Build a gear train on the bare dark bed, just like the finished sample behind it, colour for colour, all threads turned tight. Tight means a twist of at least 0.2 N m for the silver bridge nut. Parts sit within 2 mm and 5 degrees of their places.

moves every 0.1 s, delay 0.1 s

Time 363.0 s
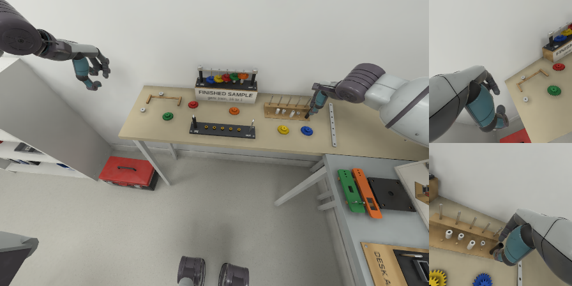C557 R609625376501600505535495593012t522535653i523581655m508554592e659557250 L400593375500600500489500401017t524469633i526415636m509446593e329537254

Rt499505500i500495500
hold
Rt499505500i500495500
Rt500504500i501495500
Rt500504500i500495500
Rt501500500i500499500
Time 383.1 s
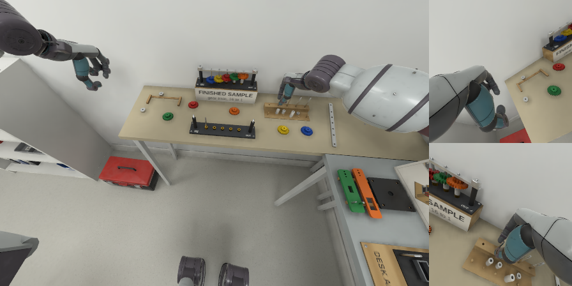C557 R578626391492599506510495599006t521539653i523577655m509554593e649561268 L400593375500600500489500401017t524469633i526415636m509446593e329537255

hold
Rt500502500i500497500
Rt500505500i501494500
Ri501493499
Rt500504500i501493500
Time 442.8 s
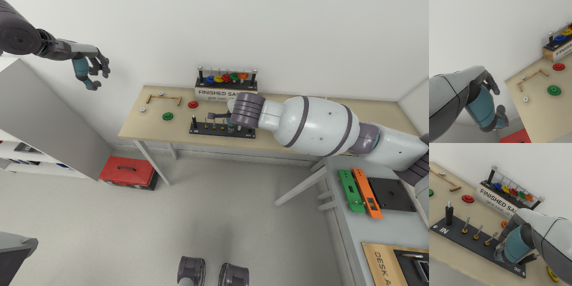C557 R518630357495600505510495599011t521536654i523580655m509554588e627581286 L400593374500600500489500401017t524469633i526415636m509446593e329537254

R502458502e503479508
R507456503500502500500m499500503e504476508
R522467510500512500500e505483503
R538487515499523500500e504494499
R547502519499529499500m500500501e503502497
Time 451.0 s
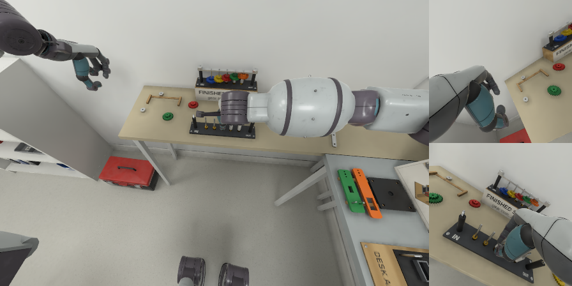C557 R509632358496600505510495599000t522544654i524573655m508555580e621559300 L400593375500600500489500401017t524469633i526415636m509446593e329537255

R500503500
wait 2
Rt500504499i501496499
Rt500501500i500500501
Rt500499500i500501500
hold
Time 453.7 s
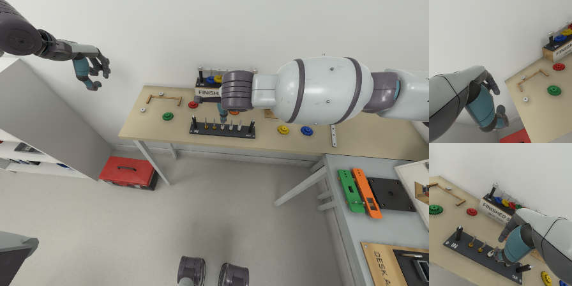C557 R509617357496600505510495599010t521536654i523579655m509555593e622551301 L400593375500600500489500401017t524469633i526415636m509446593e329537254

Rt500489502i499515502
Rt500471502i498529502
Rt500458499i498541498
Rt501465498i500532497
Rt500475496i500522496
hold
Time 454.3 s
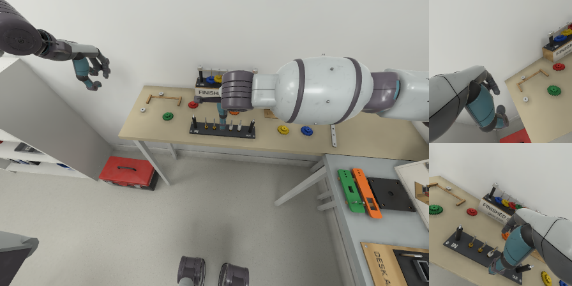C557 R509617357496600505510495599075t522494654i522624655m509555593e622551301 L400593375500600500489500401017t524469633i526415636m509446593e329537254

hold
hold
Rt500505501i500497501
Rt500509501i500493501
Rt500511501i500490501
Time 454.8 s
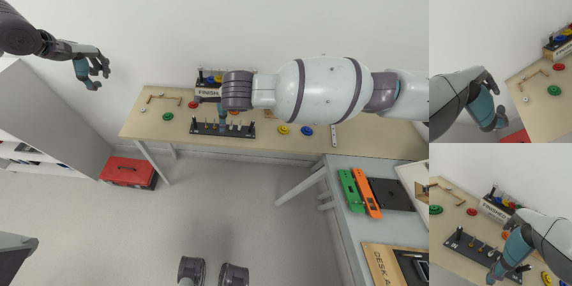C557 R509617357496600505510495599078t521491653i522624655m509555593e622551301 L400593375500600500489500401017t524469633i526415636m509446593e329537254

Rt500511500i500490500
Rt500510500i500490500
Rt500511500i500490500
Rt500510500i500489498
Rt500510496i500489492
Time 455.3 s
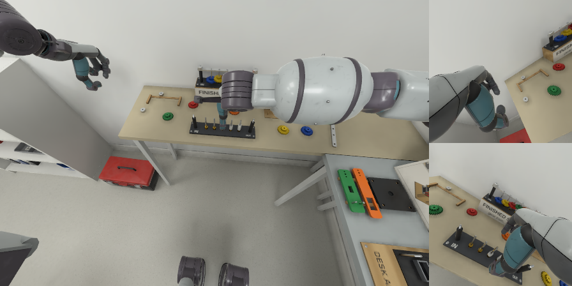C557 R509617357496600505510495599050t521509653i522604654m509555593e622551301 L400593375500600500489500401017t524469633i526415636m509446593e329537254

Rt501511489i501490487
Rt502511484i502491484
Rt502507487i503491488
Rt501506490i502491494
Rt501507495i502490498
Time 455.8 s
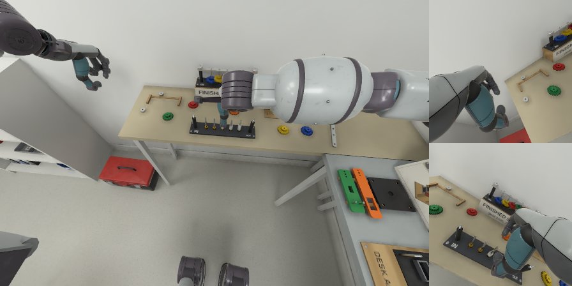C557 R509617357496600505510495599029t524523636i525590636m509555593e622551301 L400593375500600500489500401017t524469633i526415636m509446593e329537254

Rt500510497i500494500
Rt500509499i500494500
Ri500496500
Rt500501500
Rt501500500
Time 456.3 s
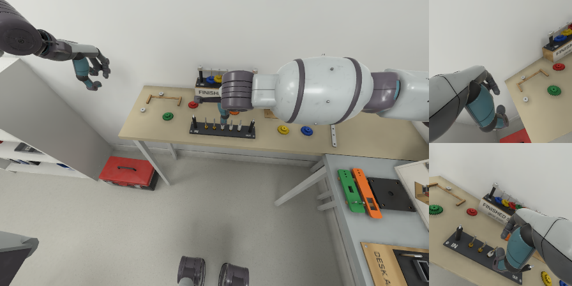C557 R509617357496600505510495599014t524534634i526581636m509555593e622551301 L400593375500600500489500401017t524469633i526415636m509446593e329537254

Rt500502500
Rt500504500
Rt500501499i500497499m500500499
Rt500501500i500499500m500499500
Rt500500499
Rt500501500i500501500m500500501
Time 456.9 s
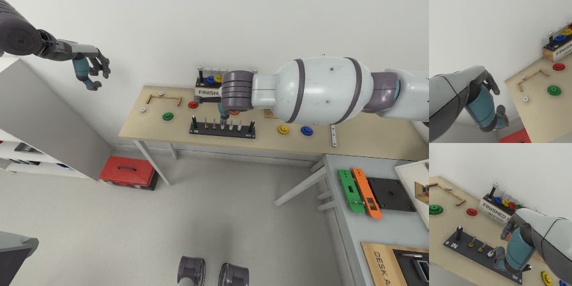C557 R509617357496600505510495599010t524536633i526579635m509554593e622551301 L400593375500600500489500401017t524469633i526415636m509446593e329537254

Rt500501500
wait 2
R502484501
R507469502500502500500
R521462506500509500500e510479495
R535471508499516499500e512480493
R546487512499522499500e514489490
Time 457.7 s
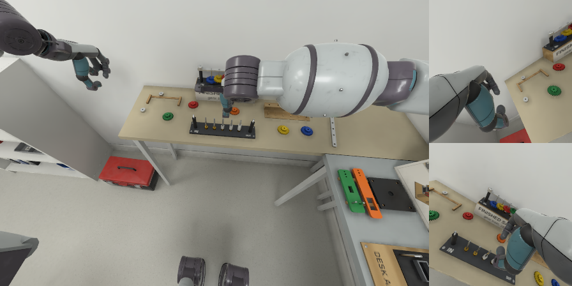C557 R517604359496600506521495598010t524536633i526580635m509554593e626543299 L400593375500600500489500401017t524469633i526415636m509446593e329537255

R552504513499526499500e513500489
R555516513499528498500e512509489
R554519513499528498500e509510491
R554519513499528498500e509510491
R554519513499528498500e507510492
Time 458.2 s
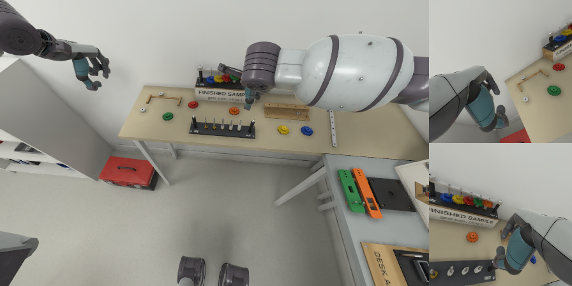C557 R544609366499600505563497577010t524536633i526580635m509554593e632546293 L400593374500600500489500401017t524469633i526415636m509446593e329537254

R555519513499528498500e507510492
R555520513499528498500e505511493
R555520513499528499500e504511494
R555519513499528499500e503511495
R555520513499528499500e502511496
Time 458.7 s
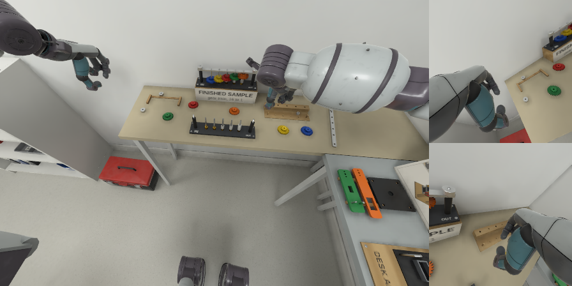C557 R570618372501600503591498542010t524536633i526580635m509554593e635552289 L400593375500600500489500401017t524469633i526415636m509446593e329537254

R554520513499528498500e499512498
R551523512499527498500e497513500
R545527511500525499500e495513502
R533529508500519499500
R521526505500511499500
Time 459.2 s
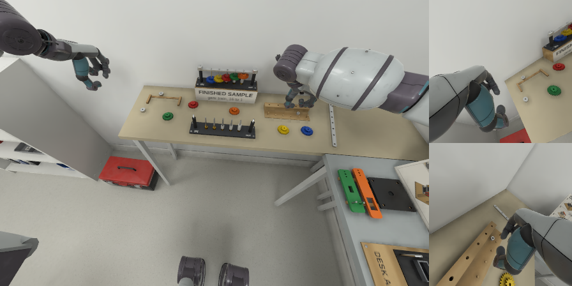C557 R595629378502600500600498497010t524536633i526580635m509554593e634558289 L400593374500600500489500401017t524469633i526415636m509446593e329536254

R509517502
R503507500
hold
hold
R503507505
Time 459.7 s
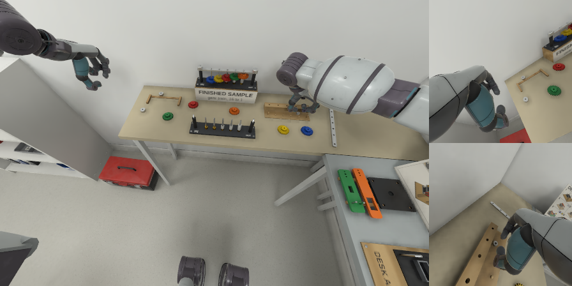C557 R599635378503600500600497491010t524536633i526580635m509554593e634560289 L400593375500600500489500401017t524469633i526415636m509446593e329537255

R506514509500501500500
R505517507
R502514503
R500508500
R500503499
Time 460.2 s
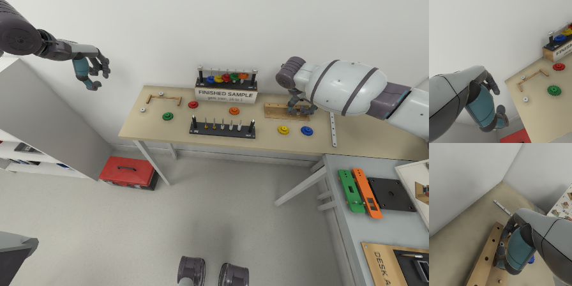C557 R600641381503600499599497490010t524537633i526579635m509554593e631564290 L400593374500600500489500401017t524469633i526415636m509446593e329537254

hold
hold
Rt500501500i500499500
R500501499t500504500i500496500
hold
Rt500504500i501496500
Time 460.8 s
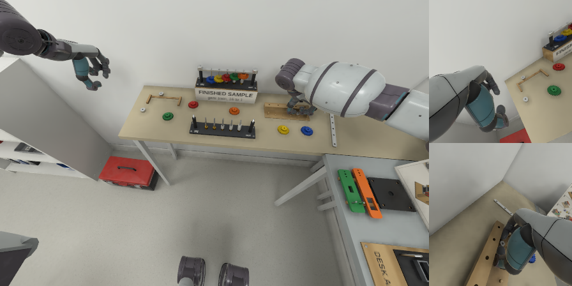C557 R600641381503600500599497490007t524539633i526577635m509554593e632564289 L400593375500600500489500401017t524469633i526415636m509446593e329537255

Ri501496500
Rt500502500i501496500
Rt500503501i500496501
Ri500496501
Rt500501499i500499499m500500499
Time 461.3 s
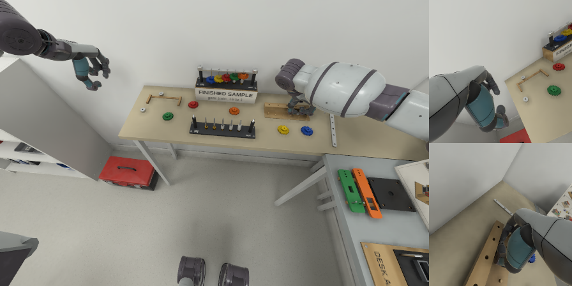C557 R600641381503600500599497490001t524542634i527572636m509554593e632564290 L400593375500600500489500401017t524469633i526415636m509446593e329537255

R500501500t501505497i501496497m500500496
R500498500t501509495i501492495
R500492500m500500496
R497486499500499500500t501510496i502490496m500500496
R491483498500497500500m500500496e502489501
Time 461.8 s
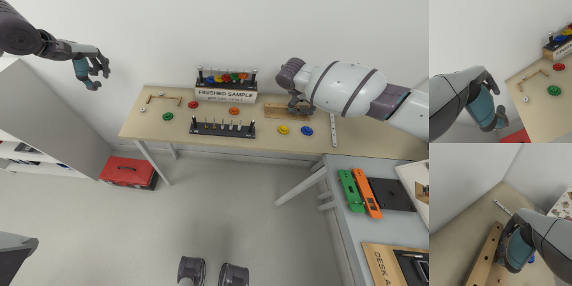C557 R600639381503600500599497490000t524543632i527571635m509555589e632563289 L400593374500600500489500401017t524469633i526415636m509446593e329537254

R478482495500491500500m500500496e502488502
R465483493500484500500t502511495i502490495m500500496e501490502
R455485490499479500500m500500496e500494502
R450486489500477500500e498492504
R448488489500476500500m500500496e496493506
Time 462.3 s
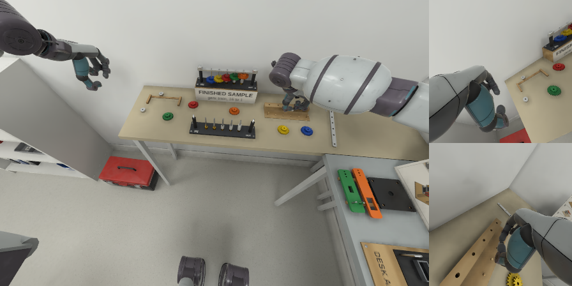C557 R585631377504600500599496514000t524543633i529571635m509555582e633558290 L400593375500600500489500401017t524469633i526415636m509446593e329537254

R447488489500476501500e495492507
R448489488499476501500e495492507
R448489488499476501500m500501499e493493508
R448488489500476501500e491494509
R448488489500476501500e490494510
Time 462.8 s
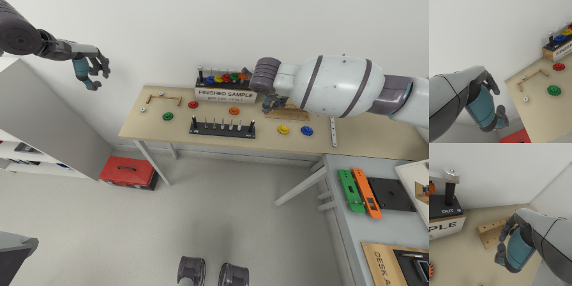C557 R558625371503600502583496555000t524543633i529571635m509555579e629554295 L400593375500600500489500401017t524469633i526415636m509446593e329537254

R449488489500476501500e489493511
R448488489500476501500e487493512
R448488488500476501500e488493511
R448488488500476501500e486493512
R448489489500476501500e485493512
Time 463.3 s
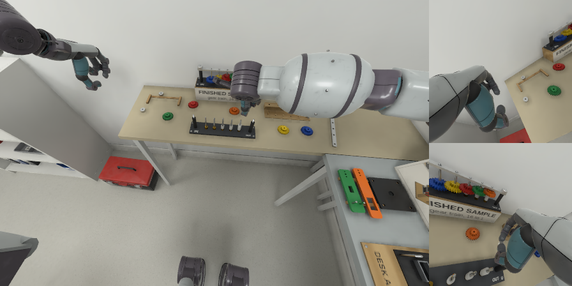C557 R531619365503600503553496585000t524543633i529571635m509556579e622550301 L400593375500600500489500401017t524469633i526415636m509446593e329537254

R448490489500477501500e484493513
R449493489499477501500e482495513
R453499489499478501500e484499511
R464507493500484501500e486504508
R478515495500491502500e489508505
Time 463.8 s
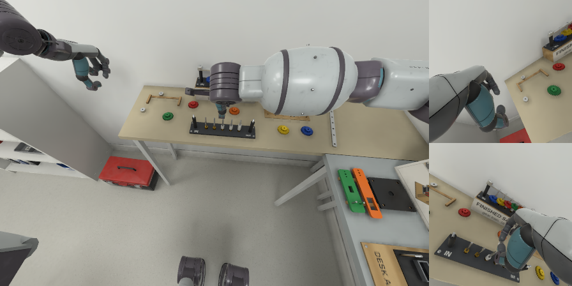C557 R505615360502600504515496599000t524543633i529571635m509556579e613548308 L400593375500600500489500401017t524469633i526415636m509446593e329537254

R490513498e497508501
hold
hold
hold
R500505500
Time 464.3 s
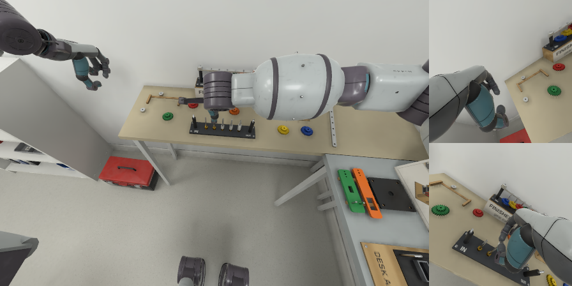C557 R501619359500600504510497599000t524543633i529571635m509556579e612550308 L400593375500600500489500401017t524469633i526415636m509446593e329537254

R500508500
R500507500
hold
hold
hold
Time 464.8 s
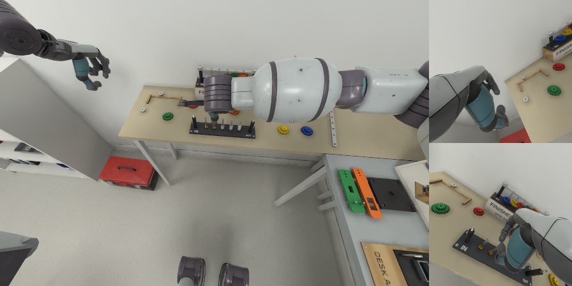C557 R501622359500600503510497599000t524543633i529571635m509556579e612552308 L400593375500600500489500401017t524469633i526415636m509446593e329537254

R500504500
R501507500
R501506500
R500502500
hold
hold
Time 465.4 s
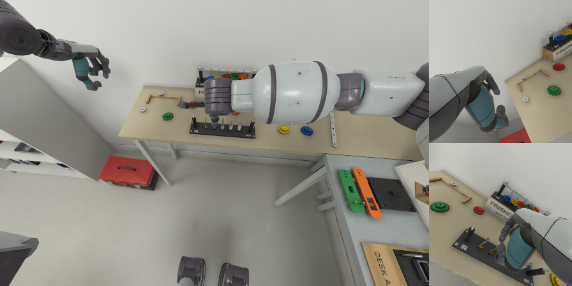C557 R501624359500600503510497599000t524543633i529571635m509556579e612553308 L400593375500600500489500401017t524469633i526415636m509446593e329537254

R500511500t503510496i501489494
R500522500e497510500
R500530499e495513500
R500527500
R500523499
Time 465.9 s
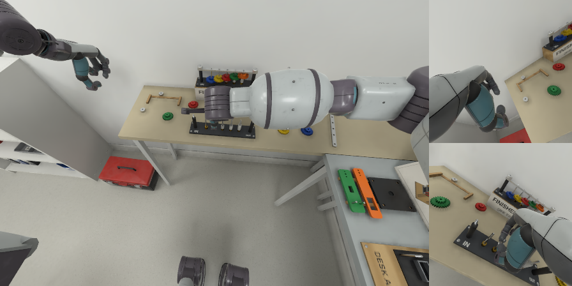C557 R501634359500600503510497599000t525543633i528570635m509556579e610558308 L400593374500600500489500401017t524469633i526415636m509446593e329537254

R500517499500500500500
R500509500
hold
R500502500
hold
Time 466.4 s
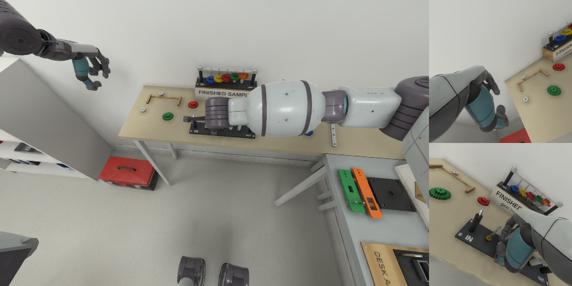C557 R501638359500600503510497599000t525543633i528570635m509556579e610561307 L400593375500600500489500401017t524469633i526415636m509446593e329537255

Rt501508497i500492496
Rt500503499i500497499
Rt500499500i501500500
Ri501501500
Rt500499500
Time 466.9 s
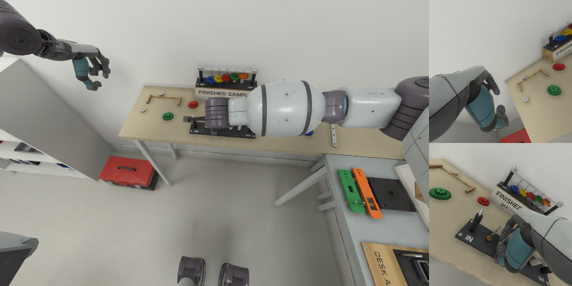C557 R501638359500600503510497599002t525541633i528572635m509556579e610561307 L400593375500600500489500401017t524469633i526415636m509446593e329537254

Rt501499500i500501500
Rt501497500i500503500
Rt500493500i499509500m500499504
Rt499489500i497513499m500500507
Rt499491501m500500507
Rt499497500i498505500m500500508
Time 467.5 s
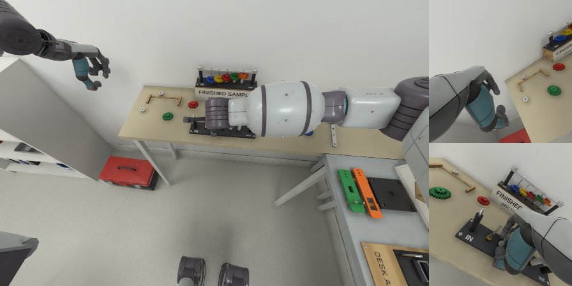C557 R501638359500600503510497599019t525531634i526585634m509555585e610561307 L400593375500600500489500401017t524469633i526415636m509446593e329537254

Rm500500507
R500498500m500499506
R500485500
R500470500e502482503
R499456501e503473504
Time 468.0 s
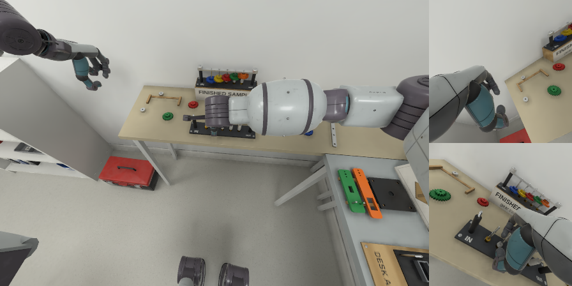C557 R501632359500600503510497599017t524532633i525585635m509554592e611558307 L400593374500600500489500401017t524469633i526415636m509446593e329537254

R501450501e505470503
R507448501e510470499
R516451500e517472493
R531465499e529479483
R544483498e538486474
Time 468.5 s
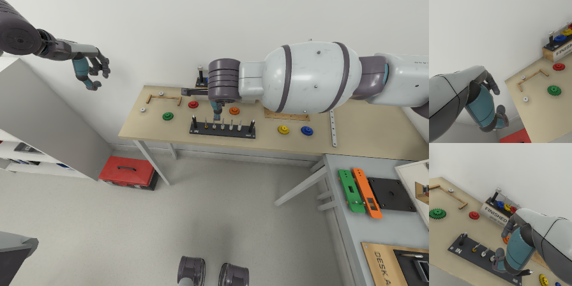C557 R508609359500600504510496599017t524532633i525585635m509554592e619544305 L400593375500600500489500401017t524469633i526415636m509446593e329537254

R552501498e544496467
R554510499500500500500e542501464
R553516497e540504462
R552515498e538503461
R552516498e535503460
